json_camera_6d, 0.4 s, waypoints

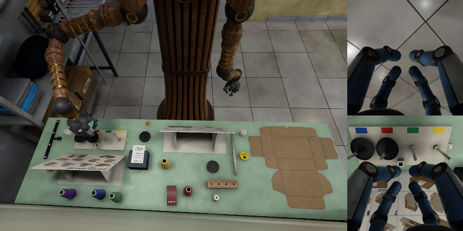R -508 88 1117, 5 46 88, 67 64 -37, 28, tips 0 -24 179, 24 0 179, 0 24 179, -24 0 178. L 565 -233 1841, 5 46 89, -100 -3 7, 30, tips 0 24 178, 25 0 179, 0 -25 179, -25 0 179. Base. Camera 1975, -5 -46 -89
{"right": {"position": [-0.508, 0.088, 1.117], "rotation": [0.742, -0.609, 0.282, 0.669, 0.643, -0.372], "gripper": 0.028, "thumb": [0.000, -0.024, 0.179], "index": [0.024, 0.000, 0.179], "middle": [0.000, 0.024, 0.179], "ring": [-0.024, 0.000, 0.178]}, "left": {"position": [0.565, -0.233, 1.841], "rotation": [-0.058, 0.887, -0.459, -0.997, -0.029, 0.071], "gripper": 0.030, "thumb": [0.000, 0.024, 0.178], "index": [0.025, 0.000, 0.179], "middle": [0.000, -0.025, 0.179], "ring": [-0.025, 0.000, 0.179]}, "base": [0.000, 0.000, 0.000]}

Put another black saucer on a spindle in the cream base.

{"right": {"position": [-0.366, 0.129, 1.097], "rotation": [0.741, -0.613, 0.276, 0.670, 0.642, -0.373], "gripper": 0.029, "thumb": [0.000, -0.024, 0.179], "index": [0.024, 0.000, 0.179], "middle": [0.000, 0.024, 0.179], "ring": [-0.024, 0.000, 0.178]}, "left": {"position": [0.565, -0.233, 1.841], "rotation": [-0.058, 0.887, -0.459, -0.997, -0.029, 0.071], "gripper": 0.030, "thumb": [0.000, 0.025, 0.178], "index": [0.025, 0.000, 0.179], "middle": [0.000, -0.025, 0.179], "ring": [-0.025, 0.000, 0.179]}, "base": [0.000, 0.000, 0.000]}
